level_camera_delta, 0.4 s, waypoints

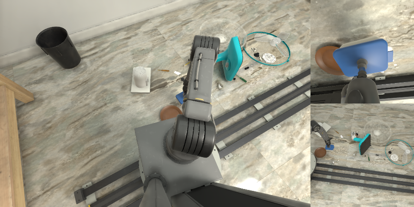R 222 950 496, 0 100 0, 87 0 50, 0. Base. Camera 1057, 0 91 42, 100 0 0

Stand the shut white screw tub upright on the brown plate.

R419504397500490500500 B500500500
